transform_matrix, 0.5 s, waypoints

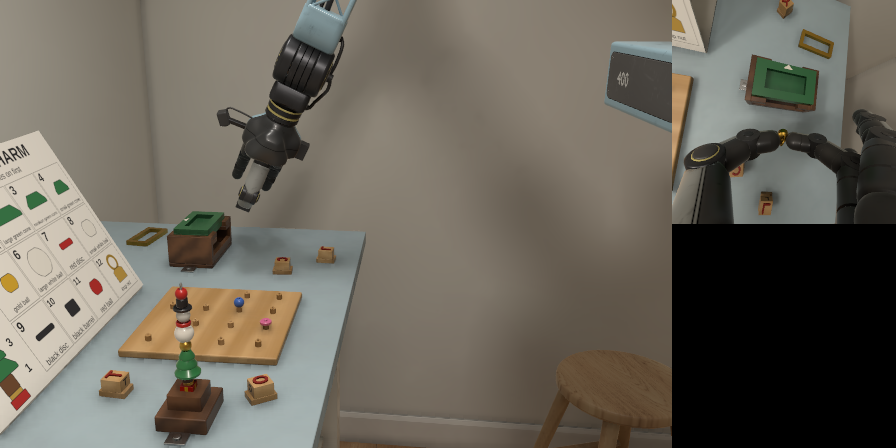R 700 -412 915, 42 -19 -89, 0 -98 20, 6, tips 0 -17 158, 30 98 175, 0 13 160, -30 97 175. Base. Camera 482 778 1261, 4 -95 -31, -100 -4 0
matrix: 0.908 0.000 0.418 0.700 0.085 -0.979 -0.185 -0.412 0.410 0.204 -0.889 0.915; gripper: 0.006; thumb: 0.000 -0.017 0.158; index: 0.030 0.098 0.175; middle: 0.000 0.013 0.160; ring: -0.030 0.097 0.175
base: 0.000 0.000 0.000

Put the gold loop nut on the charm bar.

matrix: 0.409 0.834 0.371 0.742 0.870 -0.479 0.117 -0.334 0.275 0.275 -0.921 0.908; gripper: 0.000; thumb: 0.000 -0.013 0.156; index: 0.030 0.098 0.174; middle: 0.000 0.007 0.157
base: 0.000 0.000 -0.001
